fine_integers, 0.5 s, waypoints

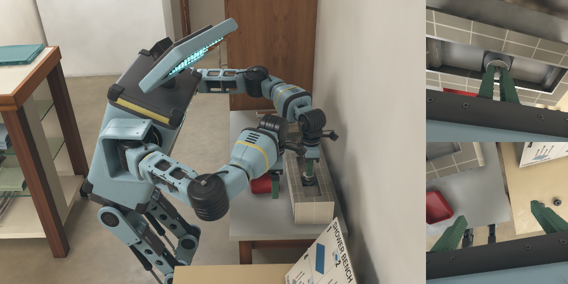R 481 -191 200, 0 0 -100, 14 -99 0, 110. L 594 -2 118, -1 -1 -100, 14 -99 0, 11. Base. Camera 545 -1333 1087, -18 83 -53, 98 17 -7
48052,-19088,19999,31329,2160,-8,10977,59430,-213,11764,31287,2206,-169,1099,0,0,0

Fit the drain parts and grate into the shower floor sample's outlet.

47966,-19062,20096,31314,2173,-60,10977,59176,-255,14901,31423,2207,1411,923,-30,40,0
